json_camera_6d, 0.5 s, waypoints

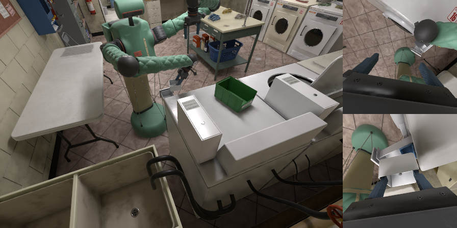R 50 -262 1253, -47 65 59, 13 71 -69, 69. L 149 -577 1117, 5 68 73, -78 49 -40, 110. Camera 1713, -5 -68 -73
{"right": {"position": [0.050, -0.262, 1.253], "rotation": [0.873, 0.250, 0.420, 0.127, 0.714, -0.689], "gripper": 0.069}, "left": {"position": [0.149, -0.577, 1.117], "rotation": [0.627, 0.544, -0.557, -0.777, 0.485, -0.401], "gripper": 0.110}}

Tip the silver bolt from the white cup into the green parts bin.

{"right": {"position": [0.147, -0.279, 1.174], "rotation": [0.906, 0.401, 0.137, -0.216, 0.716, -0.664], "gripper": 0.072}, "left": {"position": [0.149, -0.577, 1.117], "rotation": [0.627, 0.543, -0.558, -0.777, 0.486, -0.400], "gripper": 0.110}}
